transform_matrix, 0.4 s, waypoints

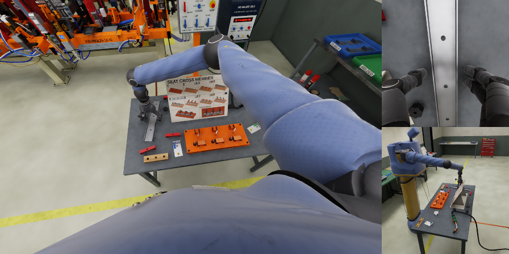R 734 190 22, 0 1 -100, 27 96 0, 84, tips 0 -54 177, 15 52 178, -15 53 178. Base. Head -8 58. Camera 127 -11 844, 52 -7 -85, -14 -99 0
matrix: -0.962 0.273 -0.001 0.734 0.273 0.962 0.005 0.190 0.003 0.005 -1.000 0.022; gripper: 0.084; thumb: 0.000 -0.054 0.177; index: 0.015 0.052 0.178; middle: -0.015 0.053 0.178
base: 0.000 0.000 0.000
head: -0.139 1.013

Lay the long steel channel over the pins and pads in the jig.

matrix: -0.962 0.273 -0.002 0.733 0.273 0.962 0.002 0.189 0.002 0.001 -1.000 0.023; gripper: 0.074; thumb: 0.000 -0.049 0.177; index: 0.015 0.047 0.178; middle: -0.015 0.048 0.178
